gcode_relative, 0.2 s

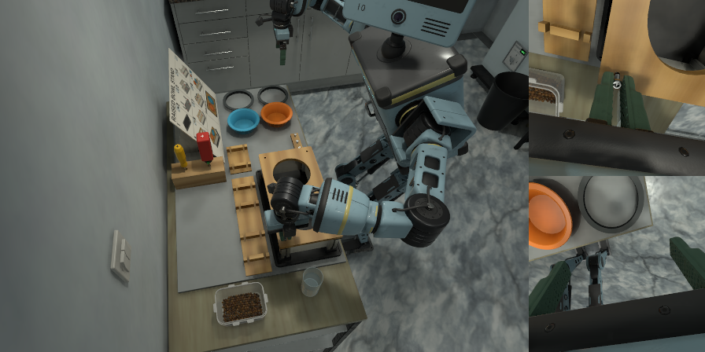R 415 -326 1054, 1 0 -100, 0 -100 0, 110. L 508 454 983, -1 2 -100, -100 -8 1, 10. Base. Camera 600 867 1858, -5 -59 -81, -99 11 -2

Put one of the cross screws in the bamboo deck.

T2 G91 G1 X-0.1 Y0.0 Z-3.9 A0.0 B0.0 C0.0 S0.0
